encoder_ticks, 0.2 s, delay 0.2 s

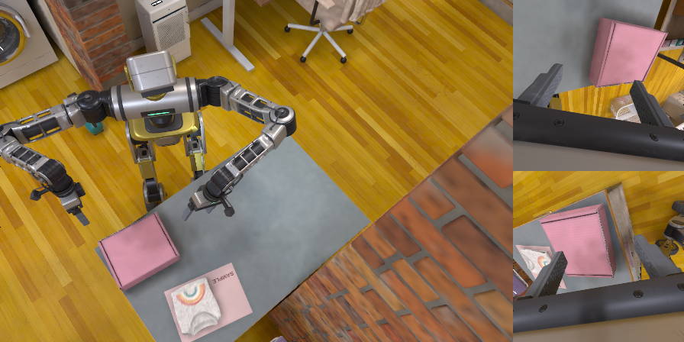R joints 94 74 -70 120 95 -94 -63, 400 -295 244, 28 10 -96, -90 -31 -30, 89. L joints 114 42 -105 102 115 -60 -106, 469 80 229, 16 -45 -88, 28 -83 48, 90. Torso joints 436. Base. Camera 922 80 1546, -39 16 -90, 21 97 8
3114,2894,1252,3415,3129,973,1334,89,3342,2525,853,3212,3352,1366,845,90,436,0,0,2048

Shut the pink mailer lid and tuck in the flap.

done
